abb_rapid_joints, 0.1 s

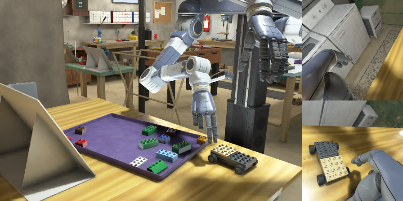R joints -8 44 -71 95 28 -72 38, 324 199 1054, -11 8 -99, 62 79 -1, 94, tips 15 -7 124, 24 101 126, 6 103 125, -10 40 66, -21 39 59. L joints 82 97 -64 116 69 -108 96, 406 402 1299, 15 -7 -99, -39 -92 1, 96, tips 15 12 123, 21 -106 124, 4 -106 125, -13 -107 122, -28 -104 102. Torso joints 752. Base. Camera 1008 854 1426, -54 -80 -27, -83 56 1
T_ROB_R: MoveAbsJ [-7.6,44.2,-70.9,94.8,27.8,-72.4,37.8], vmax, fine, tool0;
T_ROB_R: g_MoveTo 94.2;
T_ROB_R: Set_thumb [15.4,-7.1,124.0];
T_ROB_R: Set_index [23.6,100.7,125.9];
T_ROB_R: Set_middle [6.1,103.4,125.1];
T_ROB_R: Set_ring [-9.8,40.2,65.9];
T_ROB_R: Set_little [-21.5,38.9,59.4];
T_ROB_L: MoveAbsJ [81.7,97.1,-63.8,115.6,68.7,-107.9,95.6], vmax, fine, tool0;
T_ROB_L: g_MoveTo 96.0;
T_ROB_L: Set_thumb [15.0,12.0,123.1];
T_ROB_L: Set_index [21.1,-105.7,124.2];
T_ROB_L: Set_middle [4.0,-106.2,125.3];
T_ROB_L: Set_ring [-12.5,-106.9,121.6];
T_ROB_L: Set_little [-28.2,-104.4,102.2];
Set_torso [751.6];
Set_base [0.0,0.0,0.0];

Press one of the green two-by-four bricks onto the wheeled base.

T_ROB_R: MoveAbsJ [-0.1,39.8,-72.3,99.8,26.0,-73.5,36.9], vmax, fine, tool0;
T_ROB_R: g_MoveTo 79.0;
T_ROB_R: Set_thumb [15.3,0.0,124.5];
T_ROB_R: Set_index [23.8,92.5,125.6];
T_ROB_R: Set_middle [6.1,93.7,125.4];
T_ROB_R: Set_ring [-9.9,40.2,65.6];
T_ROB_R: Set_little [-21.3,39.0,59.5];
T_ROB_L: MoveAbsJ [81.6,97.2,-63.7,115.7,68.8,-108.0,95.8], vmax, fine, tool0;
Set_base [0.0,0.1,0.0];
